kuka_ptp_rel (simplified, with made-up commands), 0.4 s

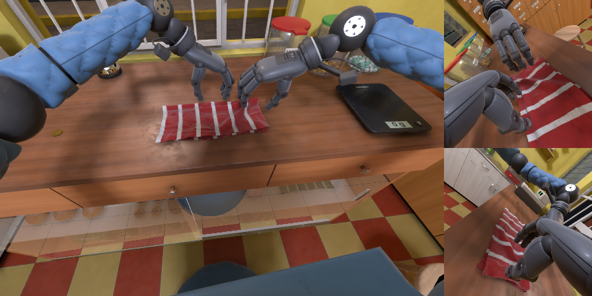R joints 94 60 -77 107 116 -54 -40, 519 -174 982, 13 22 -97, 17 96 24, 51, tips 17 13 124, 27 81 125, 6 81 125, -16 81 121. L joints 98 5 -76 57 104 -72 -40, 595 -68 968, 0 0 -100, 0 100 0, 52, tips 17 -12 124, 27 -81 125, 6 -81 125, -16 -82 121. Torso joints 273. Camera 166 -15 1268, 61 -11 -78, -18 -98 0

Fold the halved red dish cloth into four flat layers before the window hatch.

R: PTP_REL {A1 7.55, A2 -14.88, A3 -7.40, A4 -2.51, A5 -8.24, A6 -3.72, A7 16.96}
R: GRIP(51.6)
L: PTP_REL {A1 0.11, A2 0.18, A3 -0.18, A4 -0.03, A5 -0.35, A6 0.44, A7 1.06}
L: GRIP(52.5)
